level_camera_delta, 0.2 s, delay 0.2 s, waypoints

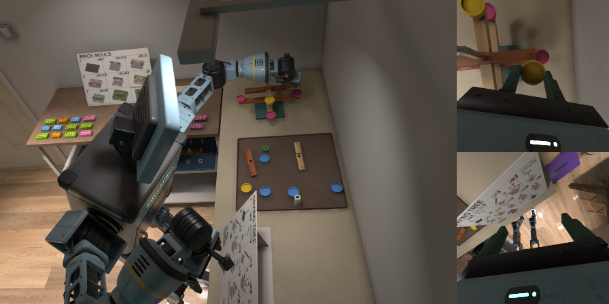R -164 871 367, 0 100 0, -40 0 -92, 110. L 164 1081 1341, 14 86 49, 95 2 -31, 46. Base. Camera 1274, -9 75 66, 99 12 0

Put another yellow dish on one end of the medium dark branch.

R500500500500500500500 L500500503500500500493 B499500500
